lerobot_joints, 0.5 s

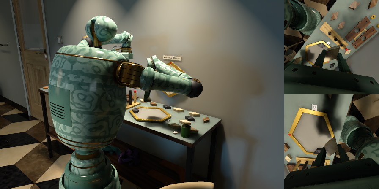R joints 82 38 -66 130 -134 124 112, 372 -106 917, -8 16 -98, -91 -40 1, 37. L joints 126 36 -92 110 150 -117 54, 450 131 1042, 1 1 -100, 87 50 1, 37. Torso joints 234. Base. Camera -585 -864 1305, 74 61 -29, 64 -77 0
{"right_j1.pos": 82.3, "right_j2.pos": 37.6, "right_j3.pos": -65.9, "right_j4.pos": 129.9, "right_j5.pos": -134.0, "right_j6.pos": 124.1, "right_j7.pos": 112.1, "right_grip.pos": 34, "left_j1.pos": 125.6, "left_j2.pos": 35.5, "left_j3.pos": -91.7, "left_j4.pos": 109.9, "left_j5.pos": 150.1, "left_j6.pos": -116.5, "left_j7.pos": 53.7, "left_grip.pos": 34, "t1.pos": 234.2, "forward.pos": 0.0, "left.pos": 0.0, "turn_left.pos": 0.0}

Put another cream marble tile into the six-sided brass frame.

{"right_j1.pos": 76.3, "right_j2.pos": 31.0, "right_j3.pos": -74.5, "right_j4.pos": 124.3, "right_j5.pos": -142.3, "right_j6.pos": 116.9, "right_j7.pos": 111.5, "right_grip.pos": 25, "left_j1.pos": 116.2, "left_j2.pos": 26.1, "left_j3.pos": -93.3, "left_j4.pos": 118.9, "left_j5.pos": 134.7, "left_j6.pos": -104.7, "left_j7.pos": 64.8, "left_grip.pos": 26, "t1.pos": 234.0, "forward.pos": 0.0, "left.pos": 0.0, "turn_left.pos": 0.0}
